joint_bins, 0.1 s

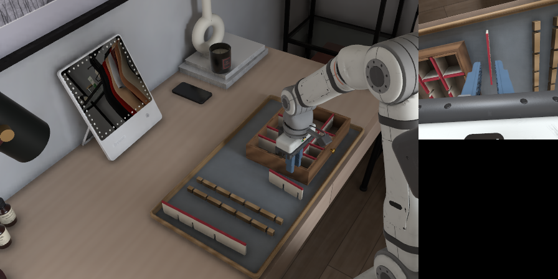R joints 6 16 121 0 43 -23, 484 -46 887, 0 0 -100, -29 96 0, 20. Torso joints 412. Camera -195 535 1779, 67 -33 -67, -49 -87 -6

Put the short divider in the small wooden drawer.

128 133 130 128 122 128 46 128
